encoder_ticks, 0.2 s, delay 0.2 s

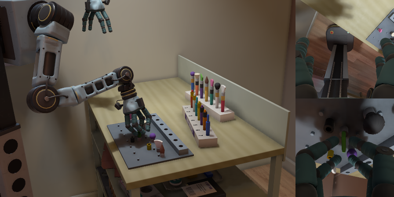R joints -33 7 25 128 -2 -92 -19, 239 -448 53, 1 -36 -93, 100 3 0, 14, tips 19 -16 131, 19 14 130, -19 14 130, -19 -14 130. L joints 108 3 -86 83 -73 97 -9, 406 -69 390, 0 0 -100, 0 -100 0, 112, tips 19 66 131, 19 -66 131, -19 -66 131, -19 66 131. Torso joints 792. Base. Camera -635 -1209 610, 72 60 -35, 62 -78 -5
1671,2124,2330,3503,2030,1000,1837,14,19,-16,131,19,14,130,-19,14,130,-19,-14,130,3274,2088,1067,2993,1219,3149,1949,112,19,66,131,19,-66,131,-19,-66,131,-19,66,131,792,0,0,2048

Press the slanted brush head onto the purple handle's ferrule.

1670,2124,2329,3504,2030,1001,1837,11,19,-13,131,19,13,131,-19,13,131,-19,-13,131,3274,2088,1067,2994,1219,3149,1949,112,19,66,131,19,-66,131,-19,-66,131,-19,66,131,792,0,0,2048
